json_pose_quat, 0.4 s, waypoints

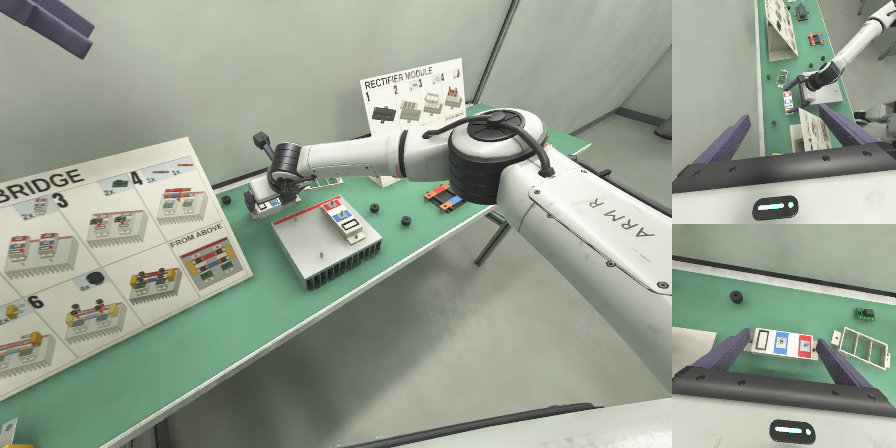R 674 82 34, 58 27 -77, 42 -91 0, 123. L 600 267 411, 26 -56 -79, -91 -42 0, 128. Base. Camera 149 -12 473, 67 -10 -73, -15 -99 0
{"right": {"position": [0.674, 0.082, 0.034], "rotation": [0.073, -0.918, -0.201, -0.333], "gripper": 0.123}, "left": {"position": [0.600, 0.267, 0.411], "rotation": [0.174, 0.797, -0.508, 0.275], "gripper": 0.128}, "base": [0.000, 0.000, 0.000]}

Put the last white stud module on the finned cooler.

{"right": {"position": [0.674, 0.082, 0.042], "rotation": [0.073, -0.918, -0.200, -0.333], "gripper": 0.098}, "left": {"position": [0.600, 0.267, 0.412]}}
